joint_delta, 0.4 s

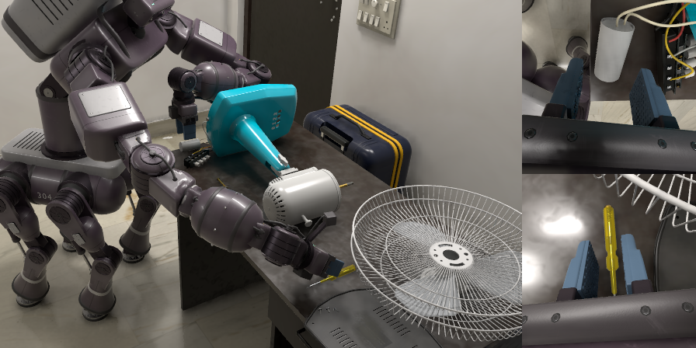R joints 97 67 -45 35 -49 51 -89, 973 -485 41, 63 51 -58, 72 -67 19, 27. L joints 104 40 -74 144 -122 105 -17, 445 9 63, 7 -8 -99, 65 -76 11, 50. Torso joints 9. Camera 998 -1502 893, -17 84 -52, 97 22 4

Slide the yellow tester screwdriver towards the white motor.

R511474502455499509476500 L500499500500500500500500
